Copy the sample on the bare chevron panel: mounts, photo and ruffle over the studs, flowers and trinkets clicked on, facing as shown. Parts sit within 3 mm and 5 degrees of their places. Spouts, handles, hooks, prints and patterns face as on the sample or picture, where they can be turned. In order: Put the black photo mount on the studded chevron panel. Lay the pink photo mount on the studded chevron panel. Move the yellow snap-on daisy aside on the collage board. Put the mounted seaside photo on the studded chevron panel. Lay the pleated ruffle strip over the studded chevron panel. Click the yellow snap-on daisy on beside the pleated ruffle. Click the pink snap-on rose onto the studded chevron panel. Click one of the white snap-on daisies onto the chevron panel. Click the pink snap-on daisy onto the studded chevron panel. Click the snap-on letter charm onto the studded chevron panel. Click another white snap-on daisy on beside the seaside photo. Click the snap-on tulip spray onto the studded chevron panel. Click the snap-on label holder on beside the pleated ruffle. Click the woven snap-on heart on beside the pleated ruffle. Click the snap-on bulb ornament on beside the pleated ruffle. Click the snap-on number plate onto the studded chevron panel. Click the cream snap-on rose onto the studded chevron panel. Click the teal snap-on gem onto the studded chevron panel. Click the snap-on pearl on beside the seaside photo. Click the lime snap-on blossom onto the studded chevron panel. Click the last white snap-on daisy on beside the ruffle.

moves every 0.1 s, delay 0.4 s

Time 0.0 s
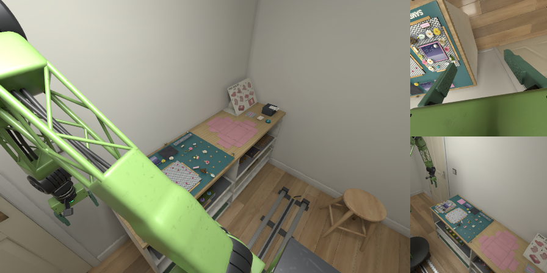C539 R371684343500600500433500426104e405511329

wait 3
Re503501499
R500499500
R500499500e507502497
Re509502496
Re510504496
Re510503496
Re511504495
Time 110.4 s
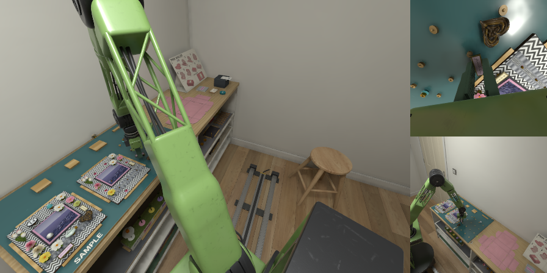C539 R418663407501600500543500410017e451498363

R499500474500538500500
R499500474500537500500
R500500473500537500500
R500500474500538501500
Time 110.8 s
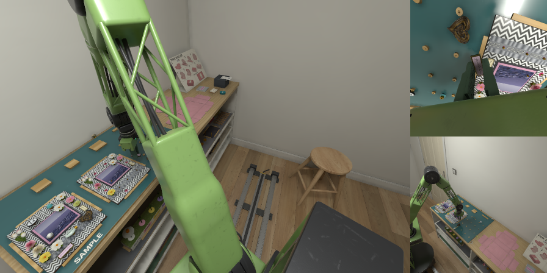C539 R418657398500600500499500400017e453493355

R500500474500538501500
R500500474499538500500
R499500474499538500500
R499500474500538500500
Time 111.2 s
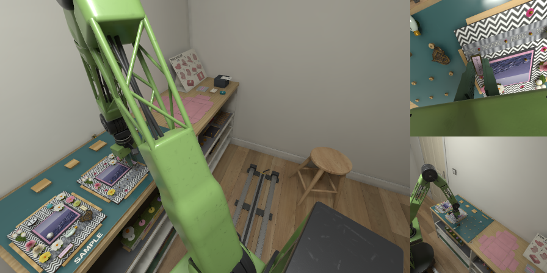C539 R418657387501600501447501415017e452490349

R500499474500537500500
R500500474500537500500
R500501474500537500500
R500504475500536500500
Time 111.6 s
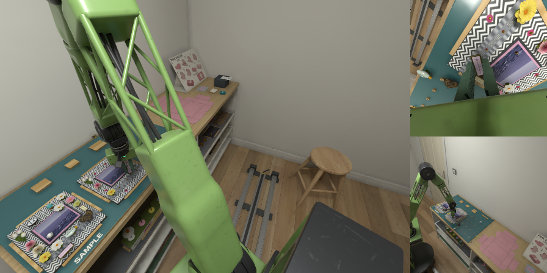C539 R418657375500600500410500457017e451488343

R500508479499531500500
R499510487499520500500
R499508493500510500500
R500504497
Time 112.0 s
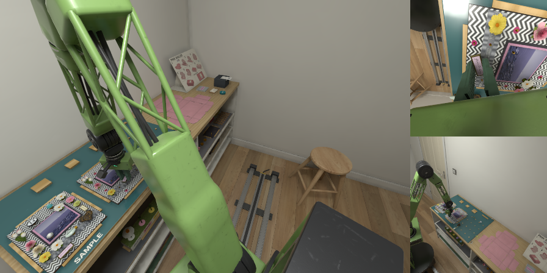C539 R418657364500600501401500511017e450486336

R500502499500501501500
hold
hold
hold
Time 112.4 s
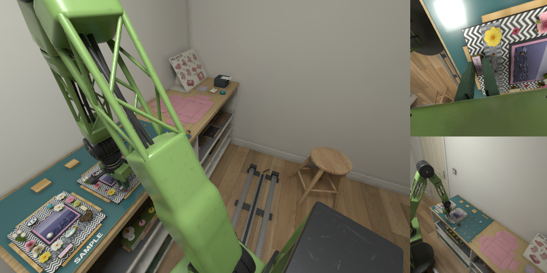C539 R418660358501600500409501541017e446488335

R500504500
R500508500
R500510500
R500508500
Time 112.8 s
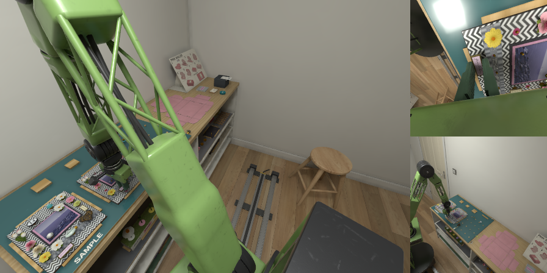C539 R417661358500600500409500542017e446488336

R500509500
R500509500
R500506500
hold
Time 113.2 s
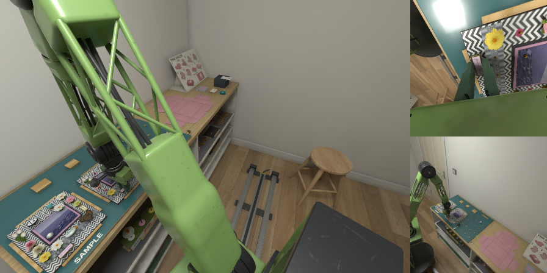C539 R417664358500600500409500542017e443490338

R500502500
R500500500
hold
hold
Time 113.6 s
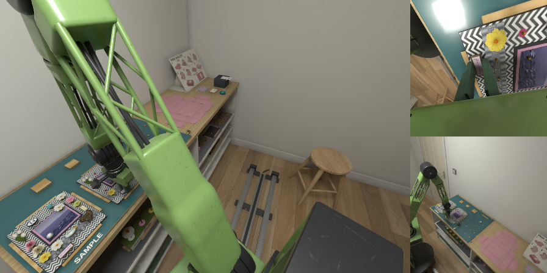C539 R417666358500600500409500543017e441491339

R500500500500500499510
R500500500500500499506
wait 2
R500497500
R500492500
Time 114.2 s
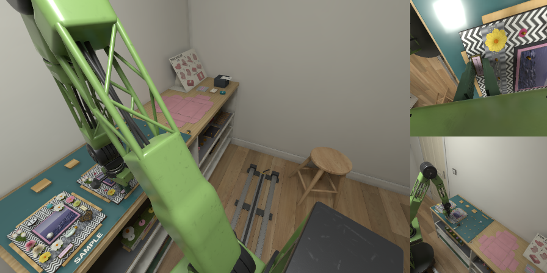C539 R418666358500600500409500542023e441491339

R501485503500497500500
R503476509500491499500
R506476518499482498531
R509485528497472496500
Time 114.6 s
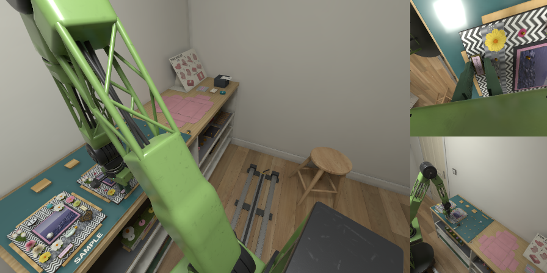C539 R418665358500600500409500543023e442491339

R512495536496466495500
R513499538495463495500
R513499538495463495500
R512500539494463495500
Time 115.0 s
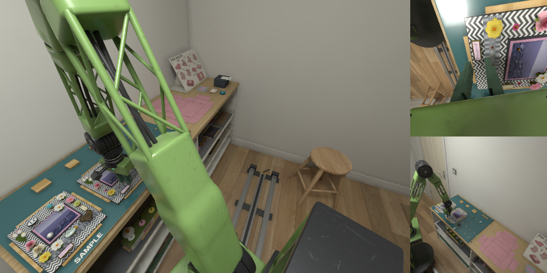C539 R419657362502600500404502529025e450486336

R513500538494462496500
R513501538493462496500
R513500538492463496500
R512500537491465497500
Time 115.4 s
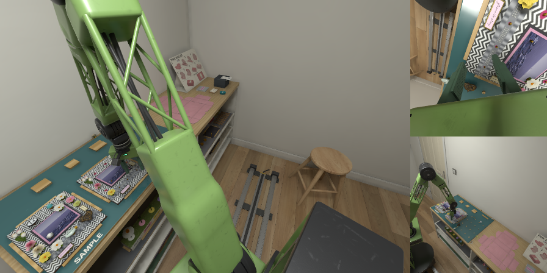C539 R425656379511599495405509471054e453488345

R511500534491468497500
R510501528492473498500
R506504518495482499500
R503505508498491499500
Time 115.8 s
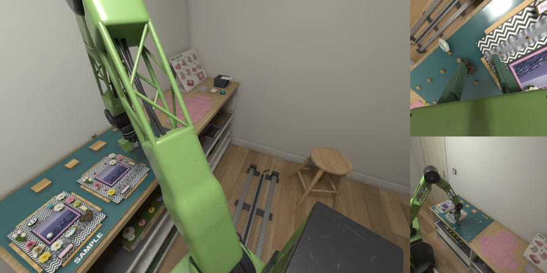C539 R430656396520598492435507424054e453493355

R500503502
R500502501
hold
hold
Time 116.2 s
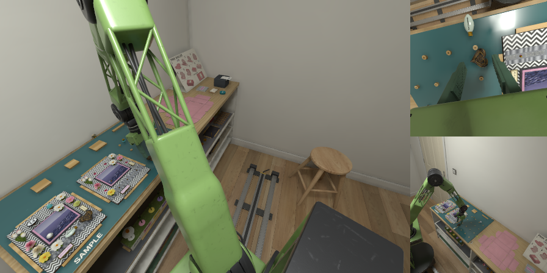C539 R433657406525596490464500407054e454497363

hold
R501504500
R502509499
R503513499
R504513499
